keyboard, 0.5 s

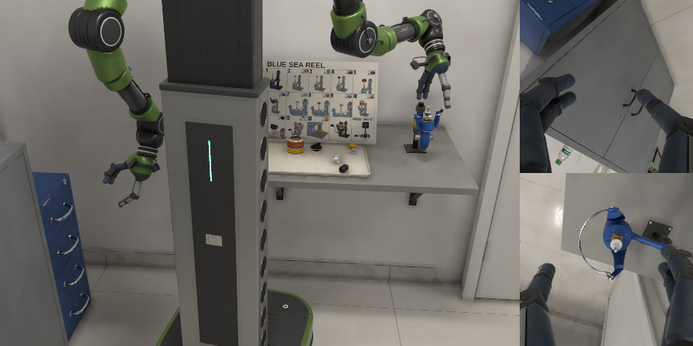R 554 577 1663, 5 99 -11, -28 12 95, 126, tips 0 -72 146, 12 71 147, -12 71 148. L -430 783 1432, -70 71 -5, 53 47 -70, 72, tips 0 45 145, 12 -44 146, -12 -44 146. Base. Camera 1567, 0 45 89, 100 0 0

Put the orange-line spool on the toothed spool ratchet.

R> a10 r5 w2 q5 x19 thumb 0 11 0 index 0 -12 -1 middle 0 -12 -1
